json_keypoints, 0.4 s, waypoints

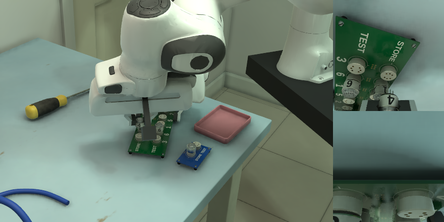R 613 -169 17, 24 37 -90, -85 53 0, 74. L 681 -104 58, -6 -27 -96, 98 -21 0, 17. Camera 980 660 595, -36 -77 -53, -92 40 4
{"right": {"points": [584.4, -213.9, 124.5, 652.7, -193.9, 17.0, 573.1, -143.9, 16.9]}, "left": {"points": [687.7, -71.4, 172.8, 698.8, -107.7, 57.5, 662.3, -99.7, 57.5]}}

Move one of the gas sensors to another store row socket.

{"right": {"points": [584.8, -214.3, 122.9, 647.4, -191.6, 15.0, 578.0, -147.9, 15.0]}, "left": {"points": [688.6, -70.3, 174.7, 690.8, -104.5, 59.3, 671.2, -100.2, 59.4]}}
